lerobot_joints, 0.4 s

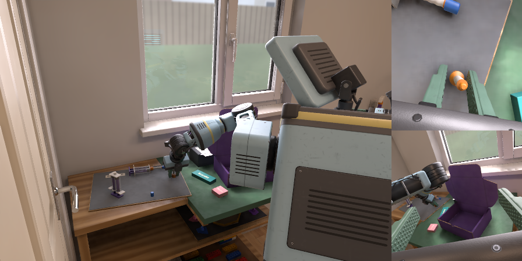R joints 69 17 -5 139 -99 78 5, 395 -65 1179, 28 96 -7, 96 -28 -4, 110. L joints 121 6 112 118 -55 -69 86, 320 624 824, 32 27 -91, 65 -76 0, 27. Torso joints 389. Base. Camera -729 179 1484, 89 28 -36, 31 -95 1
{"right_j1.pos": 69.2, "right_j2.pos": 16.6, "right_j3.pos": -5.2, "right_j4.pos": 139.1, "right_j5.pos": -99.3, "right_j6.pos": 78.3, "right_j7.pos": 5.0, "right_grip.pos": 100, "left_j1.pos": 121.2, "left_j2.pos": 6.4, "left_j3.pos": 111.8, "left_j4.pos": 118.2, "left_j5.pos": -55.2, "left_j6.pos": -69.1, "left_j7.pos": 85.6, "left_grip.pos": 25, "t1.pos": 389.1, "forward.pos": 0.0, "left.pos": 0.0, "turn_left.pos": 0.0}

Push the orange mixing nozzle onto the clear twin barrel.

{"right_j1.pos": 69.2, "right_j2.pos": 16.6, "right_j3.pos": -5.2, "right_j4.pos": 139.2, "right_j5.pos": -99.3, "right_j6.pos": 78.3, "right_j7.pos": 5.0, "right_grip.pos": 100, "left_j1.pos": 121.4, "left_j2.pos": 6.5, "left_j3.pos": 111.5, "left_j4.pos": 118.3, "left_j5.pos": -55.4, "left_j6.pos": -69.3, "left_j7.pos": 85.5, "left_grip.pos": 0, "t1.pos": 389.1, "forward.pos": -0.2, "left.pos": 0.1, "turn_left.pos": 0.0}
